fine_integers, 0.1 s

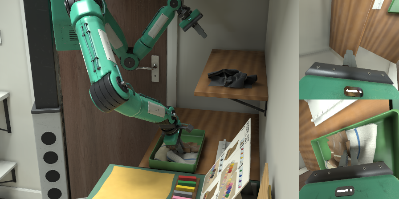R 436 -274 843, 40 29 -87, -37 -82 -44, 10. L 626 119 1234, 63 -24 -74, -70 23 -68, 0. Base. Camera 113 -1744 1629, 12 93 -35, 99 -13 -1
43603,-27426,84320,-26331,6509,-4566,1024,62561,11878,123438,-15179,21136,-8447,0,0,0,0

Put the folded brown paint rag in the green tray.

43539,-27392,84314,-26336,6508,-4565,3424,62542,11865,123447,-15185,21136,-8462,381,-1,11,3
